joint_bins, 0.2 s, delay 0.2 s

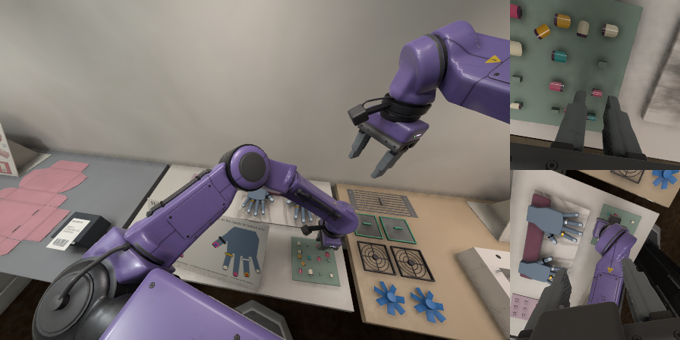R joints 138 23 63 83 96 113 -122, 498 -97 423, 0 0 -100, -71 -71 0, 60. L joints 103 -14 48 75 -44 -61 17, 444 -103 45, 0 0 -100, 96 28 0, 22. Torso joints 808. Base. Camera 124 31 705, 63 27 -73, 40 -92 0

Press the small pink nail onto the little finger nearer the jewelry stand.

128 128 128 128 128 128 128 163 126 127 127 126 127 129 127 60 128 128 128 128
